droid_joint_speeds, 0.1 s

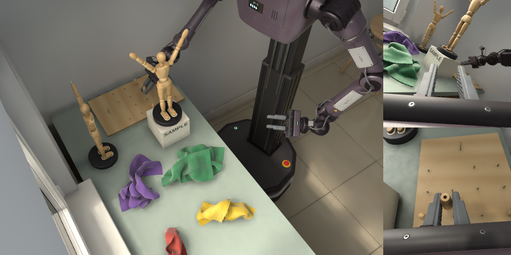R joints -31 24 2 85 2 -9 -148, 385 -413 835, 74 -16 -66, -23 -97 -2, 15. L joints -21 38 -65 65 56 66 -108, 192 151 911, 64 -76 12, -73 -54 43, 30. Torso joints 934. Base. Camera 1091 573 2207, -41 -40 -82, -68 73 -2

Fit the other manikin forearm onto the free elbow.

[0.26, 0.29, 0.19, 0.25, -0.91, -0.25, 0.31, 0.92, -0.01, 0.00, 0.01, 0.00, 0.00, 0.01, 0.00, 0.73, 0.000, 0.000, 0.000, 0.00]
